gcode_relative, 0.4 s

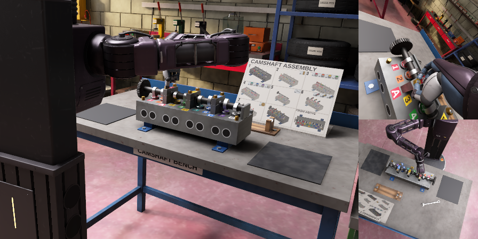R 475 -113 162, 0 0 -100, 92 39 0, 2, tips 14 29 90, 16 51 92, 6 37 57, -8 34 51, -17 33 46. Base. Camera -676 -611 445, 89 34 -31, 37 -93 5

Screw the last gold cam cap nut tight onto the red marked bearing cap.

G91 G1 X-0.8 Y-0.2 Z0.1 A0.1 B0.1 C-23.4 S0.0
M100 (middle) 0.0 0.0 -1.5
M100 (ring) 0.2 -0.2 -2.6
M100 (little) -0.2 0.1 -1.7
